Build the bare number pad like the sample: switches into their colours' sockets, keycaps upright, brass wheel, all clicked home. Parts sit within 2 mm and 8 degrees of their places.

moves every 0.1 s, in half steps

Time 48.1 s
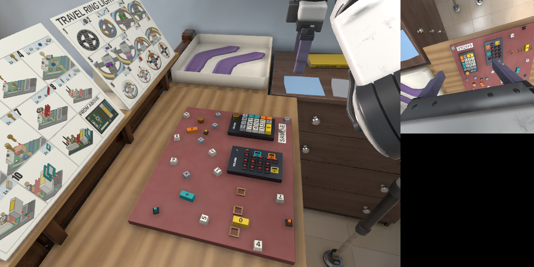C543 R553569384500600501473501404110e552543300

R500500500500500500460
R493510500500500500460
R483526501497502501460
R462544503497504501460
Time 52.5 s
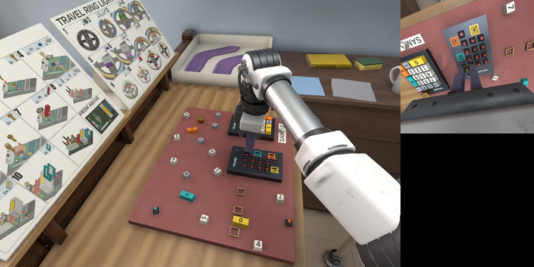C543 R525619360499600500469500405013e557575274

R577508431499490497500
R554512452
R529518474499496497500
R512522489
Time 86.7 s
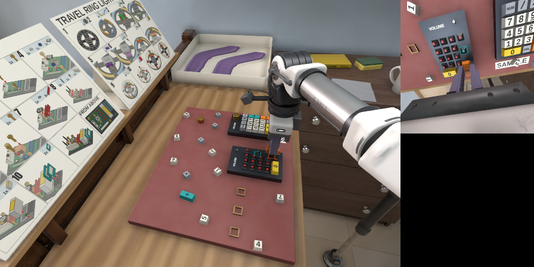C543 R541620359499600500524500597015e566558273

R500504500500502500500
R500508500500504500500
R500514500
R500516500
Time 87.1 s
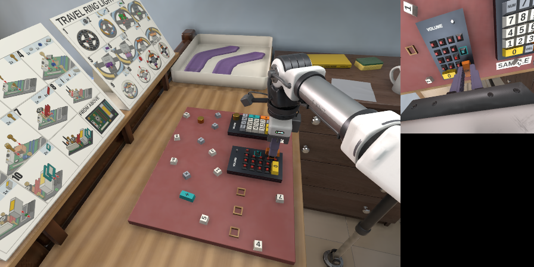C543 R541622359500600500526500597015e565559273

R500512500
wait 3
R500500500500500500510
R500500500500500500509
hold
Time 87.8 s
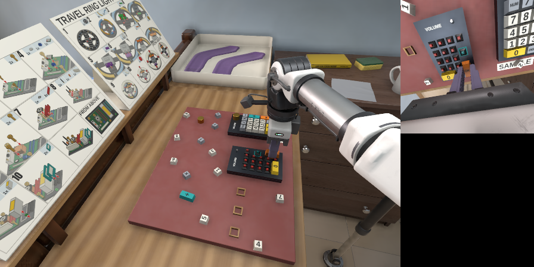C543 R541623359499600500525500597015e565560273

hold
hold
hold
R499496502
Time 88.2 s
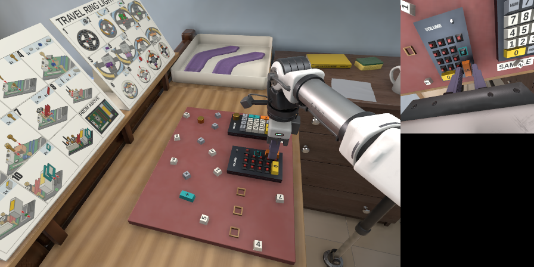C543 R541623359499600500525500597024e565560273

R501488503
R503486509
R506490521
R505498525
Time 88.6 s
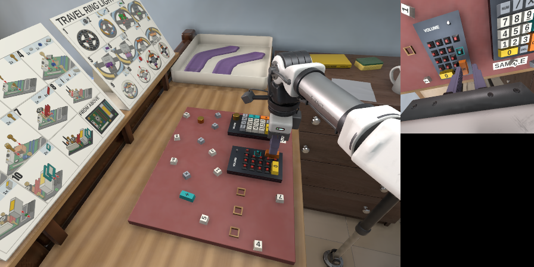C543 R541621362499600500526500597024e564558274

R502506516
R501516503
R501528498
R501530498
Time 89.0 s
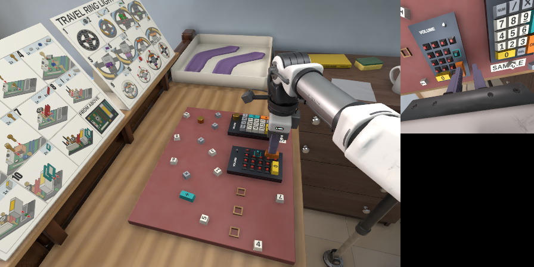C543 R541622363499600500525500597024e562558276

R501530498499500497500
hold
hold
R503506499
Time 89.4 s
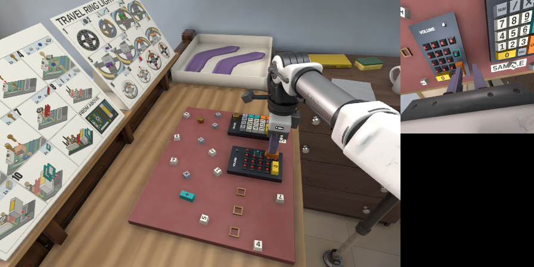C543 R541622363499600499525501597024e562558277

R499486497
R491480492
R478480486503502499500
R453490473500504500500
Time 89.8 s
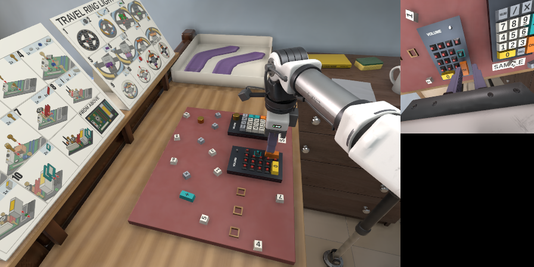C543 R539619362500600500526500597024e563558275

R427496461500506500500
R405500448500508500500
R393502441500508500500
R386504436500508500500e493530493
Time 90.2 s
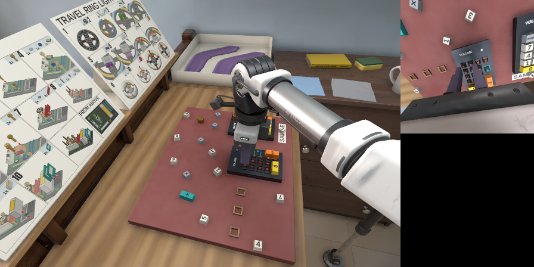C543 R519619350500600500531500595024e564562273

R385506435500506500500e486530500
R385508435499506502500
R386508436499508502500
R398510444499508502500
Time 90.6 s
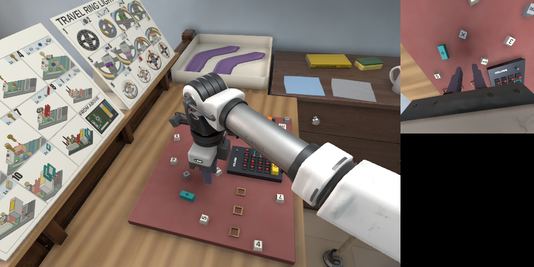C543 R496621337501600500536499593024e560567274

R413512454501508503500
R438516466
R461514479499504502500
R479510491
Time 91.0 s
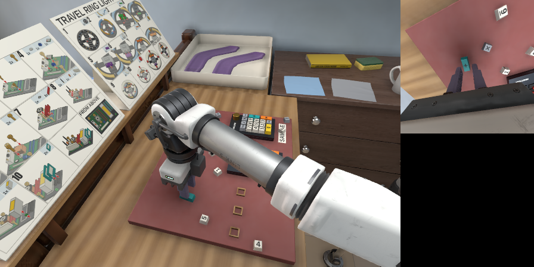C543 R484624330501600500539500592024e556570277

hold
hold
hold
hold
R501510498
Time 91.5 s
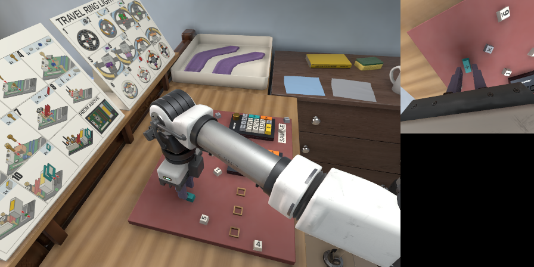C543 R484624330500600500539500592024e556571277

R501518498
R501524498
R500522500
R500514500
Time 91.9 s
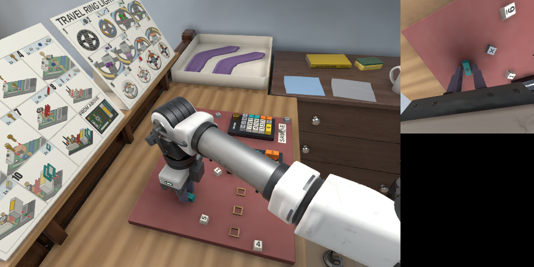C543 R484628330500600500539500592024e556573276

hold
hold
R500500500500498500476
hold
hold
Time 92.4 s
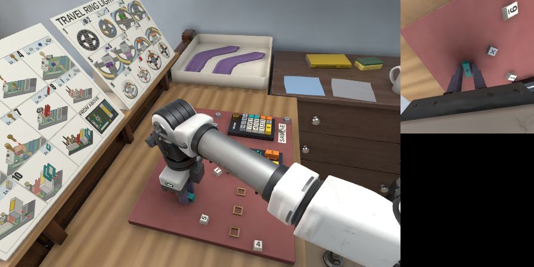C543 R484629330500600500539500592024e556573276

hold
hold
hold
R502498501
